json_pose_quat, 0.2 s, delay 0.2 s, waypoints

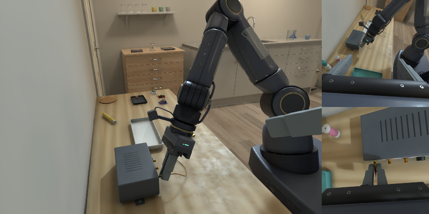R 475 -157 48, 43 18 -89, -5 -98 -22, 7. L 376 112 332, 2 -83 -56, -99 -8 8, 110. Camera 606 258 431, -27 -88 -39, -95 30 -3
{"right": {"position": [0.475, -0.157, 0.048], "rotation": [0.101, -0.970, 0.047, -0.217], "gripper": 0.007}, "left": {"position": [0.376, 0.112, 0.332], "rotation": [0.344, 0.662, -0.584, 0.320], "gripper": 0.110}}

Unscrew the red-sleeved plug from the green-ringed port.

{"right": {"position": [0.475, -0.156, 0.046], "rotation": [-0.191, -0.960, -0.019, -0.205], "gripper": 0.000}, "left": {"position": [0.376, 0.111, 0.332]}}
